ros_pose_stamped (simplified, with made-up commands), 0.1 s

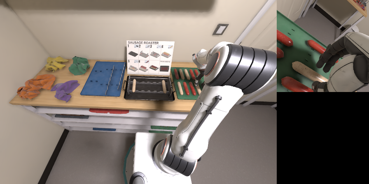R 570 -324 930, -1 2 -100, 1 -100 -2, 34, tips 22 39 177, 34 94 178, 9 95 178, -14 57 94, -30 55 85. Base. Head 3 53. Camera 16 159 1535, 60 3 -80, 5 -100 0
pose: {position: {x: 0.5701, y: -0.3243, z: 0.9302}, orientation: {x: -1.000, y: -0.005, z: 0.003, w: 0.012}}
gripper: {position: 0.0343}
thumb: {thumb_x: 0.0217, thumb_y: 0.0385, thumb_z: 0.1769}
index: {index_x: 0.0336, index_y: 0.0936, index_z: 0.1776}
middle: {middle_x: 0.0090, middle_y: 0.0946, middle_z: 0.1781}
ring: {ring_x: -0.0138, ring_y: 0.0568, ring_z: 0.0938}
little: {little_x: -0.0300, little_y: 0.0552, little_z: 0.0847}
base: {forward: 0.0000, left: 0.0000, turn_left: 0.000}
head: {pan: 0.051, tilt: 0.926}

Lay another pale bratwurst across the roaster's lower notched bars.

pose: {position: {x: 0.5706, y: -0.3353, z: 0.9268}, orientation: {x: -1.000, y: -0.003, z: -0.001, w: 0.018}}
gripper: {position: 0.0348}
thumb: {thumb_x: 0.0219, thumb_y: 0.0386, thumb_z: 0.1769}
ring: {ring_x: -0.0139, ring_y: 0.0568, ring_z: 0.0939}
little: {little_x: -0.0298, little_y: 0.0552, little_z: 0.0844}
base: {forward: 0.0000, left: 0.0001, turn_left: 0.000}
